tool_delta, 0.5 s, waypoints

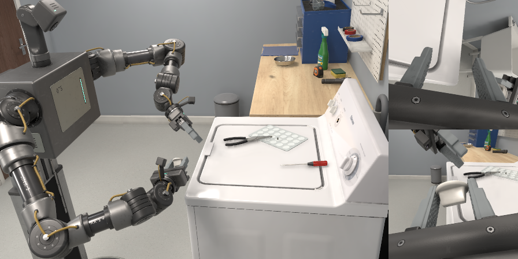R -107 643 1091, 28 -2 96, 92 -27 -28, 39. L -47 634 1242, 58 53 -62, -22 -62 -75, 57. Camera 775, -4 43 90, 100 9 0

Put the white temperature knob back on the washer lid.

R500500500500500500490 L412602494471502486500
